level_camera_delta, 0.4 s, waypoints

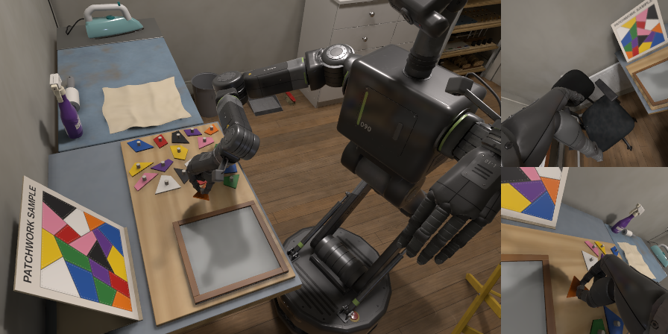R -103 745 654, 0 100 0, -95 0 32, 0, tips 15 36 125, 16 58 126, 6 44 66, -10 41 59, -22 41 54. L 292 423 312, 0 100 0, 80 0 60, 96, tips 15 12 123, 21 -106 124, 4 -106 125, -13 -107 122, -28 -104 102. Camera 819, 3 71 71, 100 -5 0

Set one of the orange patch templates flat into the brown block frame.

R552504451500556499499t501509498i501493498m500500500r500500500l501499501 L500500500500500500500
